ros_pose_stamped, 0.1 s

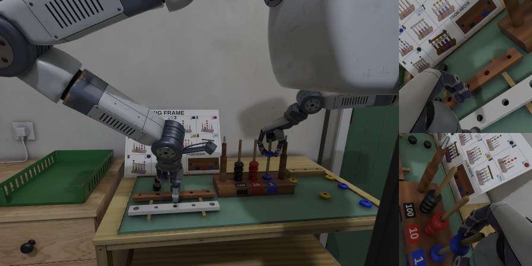R 455 -60 152, 0 0 -100, 71 71 0, 26, tips 15 25 124, 24 68 125, 6 65 125, -10 43 56, -22 42 51. L 328 287 77, 0 0 -100, -100 0 0, 46, tips 15 -16 124, 24 -77 125, 7 -77 125, -10 -40 66, -22 -39 60. Base. Camera -254 295 411, 96 -13 -25, -13 -99 2
right_pose: {position: {x: 0.4553, y: -0.0599, z: 0.1524}, orientation: {x: -0.383, y: -0.924, z: 0.001, w: 0.001}}
right_gripper: {position: 0.0263}
right_thumb: {thumb_x: 0.0153, thumb_y: 0.0252, thumb_z: 0.1242}
right_index: {index_x: 0.0242, index_y: 0.0680, index_z: 0.1250}
right_middle: {middle_x: 0.0059, middle_y: 0.0650, middle_z: 0.1252}
right_ring: {ring_x: -0.0105, ring_y: 0.0425, ring_z: 0.0561}
right_little: {little_x: -0.0221, little_y: 0.0421, little_z: 0.0506}
left_pose: {position: {x: 0.3281, y: 0.2873, z: 0.0768}, orientation: {x: 0.707, y: -0.708, z: 0.000, w: 0.000}}
left_gripper: {position: 0.0459}
left_thumb: {thumb_x: 0.0151, thumb_y: -0.0162, thumb_z: 0.1241}
left_index: {index_x: 0.0235, index_y: -0.0771, index_z: 0.1252}
left_middle: {middle_x: 0.0068, middle_y: -0.0771, middle_z: 0.1249}
left_ring: {ring_x: -0.0099, ring_y: -0.0402, ring_z: 0.0659}
left_little: {little_x: -0.0215, little_y: -0.0393, little_z: 0.0601}
base: {forward: 0.0000, left: 0.0000, turn_left: 0.000}

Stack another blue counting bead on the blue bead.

right_pose: {position: {x: 0.4554, y: -0.0595, z: 0.1500}, orientation: {x: -0.383, y: -0.924, z: 0.000, w: 0.000}}
right_gripper: {position: 0.0305}
right_thumb: {thumb_x: 0.0154, thumb_y: 0.0222, thumb_z: 0.1242}
right_index: {index_x: 0.0242, index_y: 0.0710, index_z: 0.1250}
right_middle: {middle_x: 0.0059, middle_y: 0.0680, middle_z: 0.1252}
right_ring: {ring_x: -0.0107, ring_y: 0.0428, ring_z: 0.0561}
right_little: {little_x: -0.0217, little_y: 0.0421, little_z: 0.0505}
left_pose: {position: {x: 0.3278, y: 0.2871, z: 0.0771}, orientation: {x: 0.707, y: -0.708, z: 0.000, w: 0.000}}
left_gripper: {position: 0.0461}
left_thumb: {thumb_x: 0.0152, thumb_y: -0.0160, thumb_z: 0.1241}
left_index: {index_x: 0.0233, index_y: -0.0777, index_z: 0.1250}
left_middle: {middle_x: 0.0068, middle_y: -0.0773, middle_z: 0.1249}
left_ring: {ring_x: -0.0099, ring_y: -0.0402, ring_z: 0.0657}
left_little: {little_x: -0.0213, little_y: -0.0393, little_z: 0.0602}
base: {forward: 0.0000, left: -0.0001, turn_left: 0.000}
